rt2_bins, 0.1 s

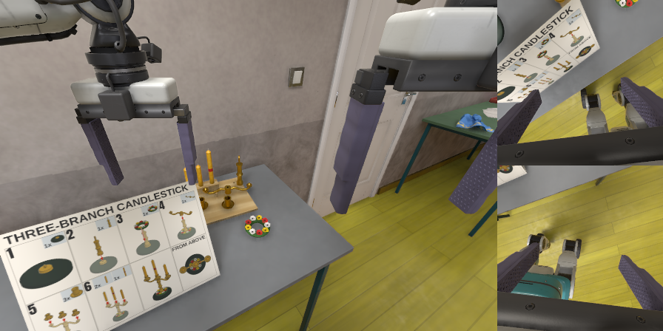R 331 -171 451, 0 0 -100, 0 -100 0, 128. L 469 172 384, 0 0 -100, 0 -100 0, 128. Base. Head 0 32. Camera 160 0 603, 85 0 -53, 0 -100 0

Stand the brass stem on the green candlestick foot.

0 128 128 128 128 128 128 0 128 128 128 128 128 128 0 130 128 139 128 128
